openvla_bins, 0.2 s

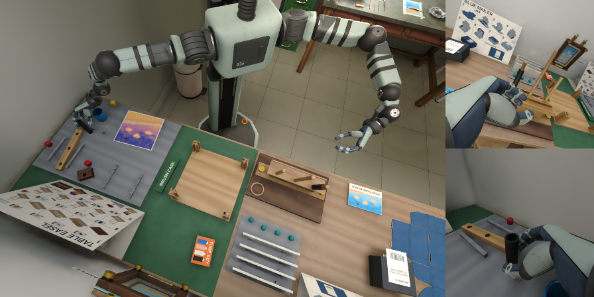R -660 -114 1011, -9 94 34, -100 -10 1, 36, tips 13 15 105, 20 63 106, 5 64 106, -8 34 55. L 441 -22 810, -94 7 33, -2 -99 16, 20, tips 12 -23 105, 18 -55 105, 3 -55 105, -10 -56 102. Base. Camera 962, 3 -42 -91

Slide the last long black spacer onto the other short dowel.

127 133 132 128 128 128 115 128 128 128 128 128 128 128 128 128 128 128 128 128 128 128 128 128 128 61 128 128 128 128 128 128 128 128 128 128 128 128 128 128 128
